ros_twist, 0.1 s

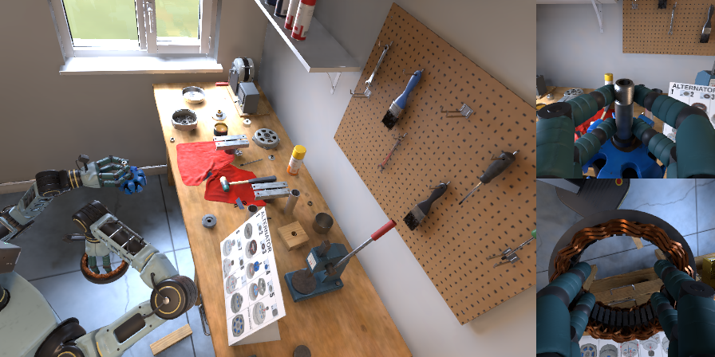R 313 -62 279, 0 0 -100, 82 57 0, 60, tips 17 -41 138, 19 35 138, -19 34 139, -19 -40 138. L 546 63 405, 82 -57 0, -57 -82 0, 8, tips 18 11 130, 19 -13 131, -19 -14 131, -19 12 130. Base. Camera 18 -589 1281, 66 20 -72, 47 -86 19

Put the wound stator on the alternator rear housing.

right_twist: {linear: {x: -0.002, y: 0.003, z: 0.001}, angular: {x: 0.00, y: 0.00, z: 0.00}}
right_gripper: {position: 0.112}
right_thumb: {thumb_x: 0.000, thumb_y: 0.000, thumb_z: 0.000}
right_index: {index_x: 0.000, index_y: 0.000, index_z: 0.000}
right_middle: {middle_x: 0.000, middle_y: 0.000, middle_z: 0.000}
right_ring: {ring_x: 0.000, ring_y: 0.000, ring_z: 0.000}
left_twist: {linear: {x: -0.002, y: 0.004, z: 0.001}, angular: {x: 0.00, y: 0.00, z: 0.00}}
left_gripper: {position: 0.000}
left_thumb: {thumb_x: 0.000, thumb_y: 0.000, thumb_z: 0.000}
left_index: {index_x: 0.000, index_y: 0.000, index_z: 0.000}
left_middle: {middle_x: 0.000, middle_y: 0.000, middle_z: 0.000}
left_ring: {ring_x: 0.000, ring_y: 0.000, ring_z: 0.000}
cmd_vel: {linear: {x: 0.026, y: 0.015}, angular: {z: 0.00}}
